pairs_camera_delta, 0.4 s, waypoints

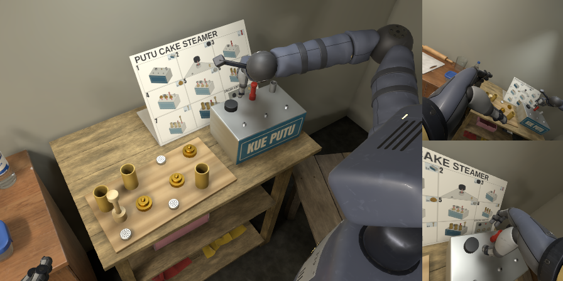R 91 -169 1029, -14 50 85, 11 -85 52, 57, tips 15 11 125, 24 83 125, 6 82 125, -10 40 66, -22 39 60. L -168 193 439, 36 -44 82, 89 43 -16, 96, tips 15 12 123, 21 -106 124, 4 -106 125, -13 -107 122, -28 -104 102. Camera 859, 2 -66 -75

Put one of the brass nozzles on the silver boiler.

R: position x=-72 y=+67 z=-2 rotation rx=+7.2 ry=-16.7 rz=-18.5 grip=+1 thumb thumb_x=+0 thumb_y=+0 thumb_z=+0 index index_x=+0 index_y=+1 index_z=+0 middle middle_x=+0 middle_y=+0 middle_z=+0 ring ring_x=+0 ring_y=+0 ring_z=+0 little little_x=+0 little_y=+0 little_z=+0 | L: position x=+0 y=+0 z=+0 rotation rx=+0.0 ry=-0.1 rz=-0.1
